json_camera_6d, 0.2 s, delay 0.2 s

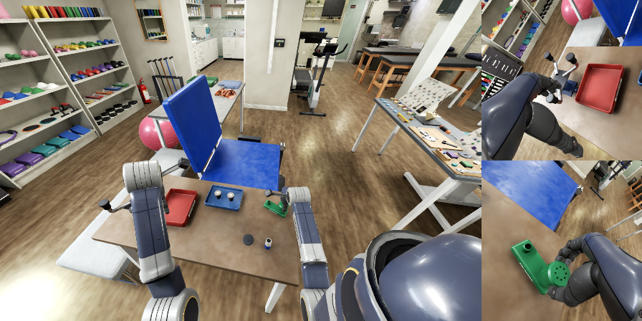R 203 207 818, 0 76 65, 18 -64 75, 37, tips 14 17 124, 24 70 125, 7 70 124, -10 43 56, -22 42 51. L -274 130 586, 0 76 64, 65 49 -58, 96, tips 15 12 123, 21 -106 124, 4 -106 125, -13 -107 122, -28 -104 102. Base. Camera 1557, 0 -76 -65
{"right": {"position": [0.203, 0.207, 0.818], "rotation": [-0.984, -0.120, 0.134, 0.179, -0.639, 0.748], "gripper": 0.037, "thumb": [0.014, 0.017, 0.124], "index": [0.024, 0.070, 0.125], "middle": [0.007, 0.070, 0.124], "ring": [-0.010, 0.043, 0.056], "little": [-0.022, 0.042, 0.051]}, "left": {"position": [-0.274, 0.130, 0.586], "rotation": [0.764, -0.416, 0.493, 0.645, 0.493, -0.584], "gripper": 0.096, "thumb": [0.015, 0.012, 0.123], "index": [0.021, -0.106, 0.124], "middle": [0.004, -0.106, 0.125], "ring": [-0.013, -0.107, 0.122], "little": [-0.028, -0.104, 0.102]}, "base": [0.000, 0.000, 0.000]}

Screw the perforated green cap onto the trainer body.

{"right": {"position": [0.205, 0.214, 0.819], "rotation": [-0.597, -0.514, 0.616, 0.802, -0.384, 0.457], "gripper": 0.023, "thumb": [0.018, 0.048, 0.116], "index": [0.022, 0.055, 0.121], "middle": [0.006, 0.056, 0.120], "ring": [-0.011, 0.043, 0.056], "little": [-0.021, 0.041, 0.051]}, "left": {"position": [-0.274, 0.129, 0.587], "rotation": [0.764, -0.415, 0.494, 0.645, 0.492, -0.584], "gripper": 0.096, "thumb": [0.015, 0.012, 0.123], "index": [0.021, -0.106, 0.124], "middle": [0.004, -0.106, 0.125], "ring": [-0.013, -0.107, 0.122], "little": [-0.028, -0.104, 0.102]}, "base": [0.000, 0.000, 0.000]}
